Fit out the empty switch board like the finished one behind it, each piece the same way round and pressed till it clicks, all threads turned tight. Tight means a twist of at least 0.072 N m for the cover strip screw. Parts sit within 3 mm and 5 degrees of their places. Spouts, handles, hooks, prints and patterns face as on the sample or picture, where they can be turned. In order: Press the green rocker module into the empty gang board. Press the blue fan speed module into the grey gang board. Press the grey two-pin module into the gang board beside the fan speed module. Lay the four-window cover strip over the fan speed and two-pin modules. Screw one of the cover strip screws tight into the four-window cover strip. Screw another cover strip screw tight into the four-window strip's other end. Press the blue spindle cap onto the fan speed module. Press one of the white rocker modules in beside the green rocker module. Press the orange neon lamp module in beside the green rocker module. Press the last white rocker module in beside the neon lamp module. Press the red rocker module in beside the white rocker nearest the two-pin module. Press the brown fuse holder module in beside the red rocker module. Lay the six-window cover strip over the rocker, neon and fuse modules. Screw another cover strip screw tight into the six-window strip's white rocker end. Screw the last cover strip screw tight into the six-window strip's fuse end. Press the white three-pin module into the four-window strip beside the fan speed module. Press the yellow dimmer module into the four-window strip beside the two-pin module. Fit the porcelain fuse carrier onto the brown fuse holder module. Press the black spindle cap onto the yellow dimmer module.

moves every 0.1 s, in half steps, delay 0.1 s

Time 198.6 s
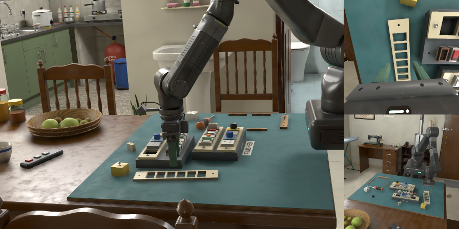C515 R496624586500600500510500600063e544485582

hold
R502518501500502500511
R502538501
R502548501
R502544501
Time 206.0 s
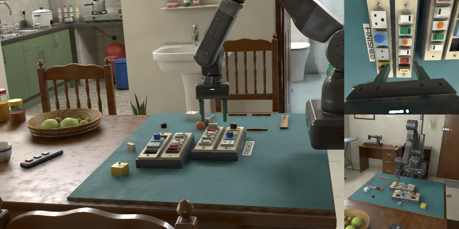C515 R534616659500600500401500513064e558472632

R605498571500496500500
R605498571500494500500
R605498571501494498500
R605500571501494498500
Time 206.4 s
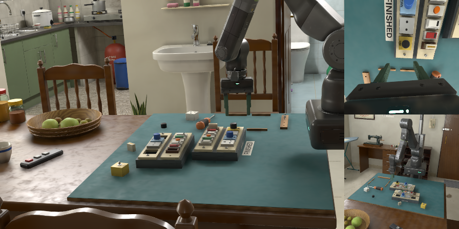C515 R556616675500600499400500510064e568470646

R605500571
R605498571501496498500
R605500571501494498500
R600506567501494498500
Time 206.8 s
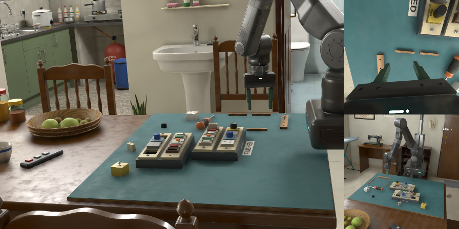C515 R578616690500600499400500506064e582470660

R592514562501496498500
R574530549501496498500
R554542538
R532536522
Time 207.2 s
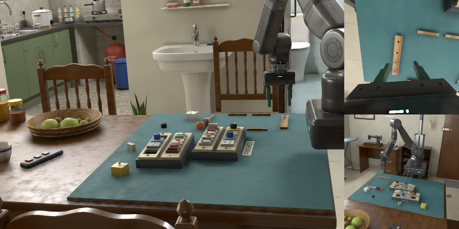C515 R598620704500600499400500502064e594474673

R515522510
R504508501502498501500
hold
R500498500
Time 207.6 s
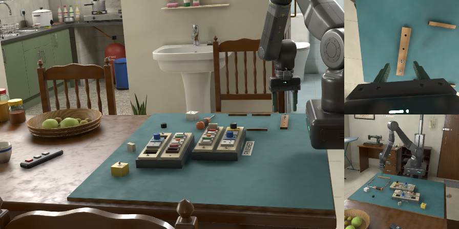C515 R602626707500600500400500501064e596479679

hold
R501500498
hold
hold
hold
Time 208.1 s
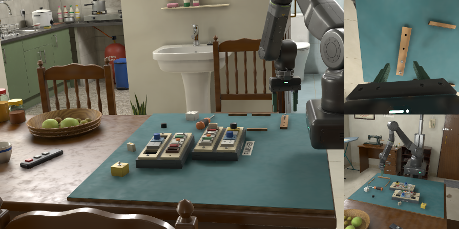C515 R602626707500600500400500501064e596479679

hold
R500500497500500500460
R498502499500500500460
R500508500500500500460
R500514500500500500462
R501518498
R501520498
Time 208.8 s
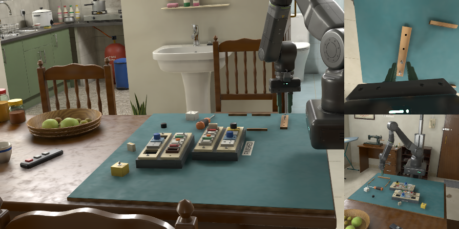C515 R602627707500600500400500501024e596481680

R500514500
R500508500
R500502497
hold
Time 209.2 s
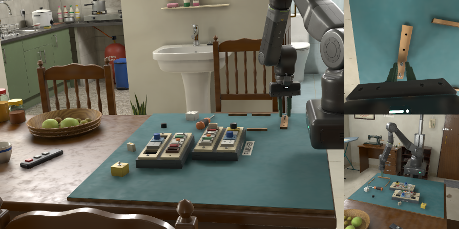C515 R602631708500600500400500501020e595483682

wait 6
R500500497
hold
hold
hold
R500498497501500498480
hold
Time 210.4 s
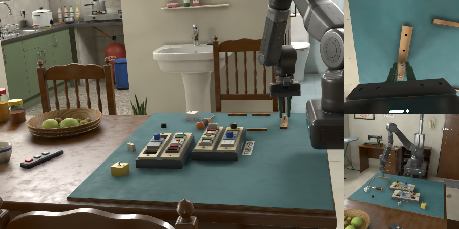C515 R602631707500600500400500501020e595483682

hold
hold
hold
hold
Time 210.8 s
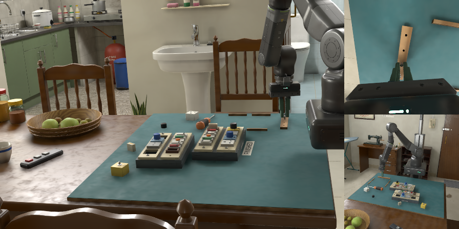C515 R602631707500600500400500501008e594483682

R501496498
R501488498
R501480498
R500474497
